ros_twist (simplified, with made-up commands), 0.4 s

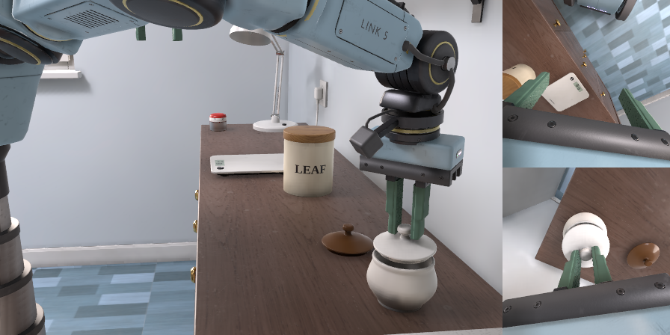R 265 -656 909, 10 1 -100, -1 100 0, 19. L 401 -27 1143, 0 0 -100, 0 100 0, 110. Camera -302 -869 1147, 74 61 -27, 64 -77 0

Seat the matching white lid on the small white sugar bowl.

right_twist: {linear: {x: -0.010, y: 0.000, z: -0.017}, angular: {x: 0.02, y: 0.00, z: 0.00}}
right_gripper: {position: 0.000}
left_twist: {linear: {x: 0.000, y: 0.000, z: 0.000}, angular: {x: 0.00, y: 0.00, z: 0.00}}
left_gripper: {position: 0.110}
